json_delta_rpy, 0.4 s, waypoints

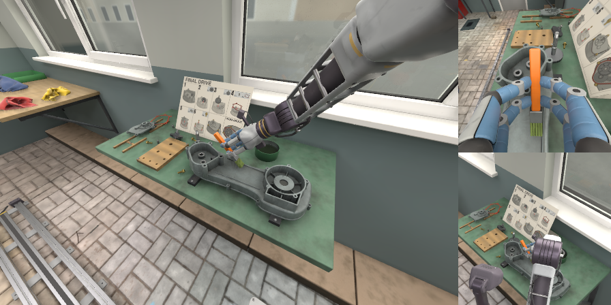R 724 460 134, -9 75 -65, 100 8 -5, 9, tips 19 -11 145, 18 14 146, -18 14 145, -18 -11 145. Base. Head 29 39. Camera 313 231 491, 68 37 -63, 48 -88 0

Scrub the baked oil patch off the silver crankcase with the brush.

{"arm": {"position": {"x": 0.4, "y": 2.1, "z": 2.4}, "rotation": {"roll": 0.8, "pitch": 0.1, "yaw": -0.1}, "grip": 0.00, "thumb": {"thumb_x": -0.1, "thumb_y": 29.7, "thumb_z": -18.7}, "index": {"index_x": 0.0, "index_y": -43.3, "index_z": -30.2}, "middle": {"middle_x": 0.0, "middle_y": -40.9, "middle_z": -27.0}, "ring": {"ring_x": 0.0, "ring_y": 40.5, "ring_z": -28.5}}}
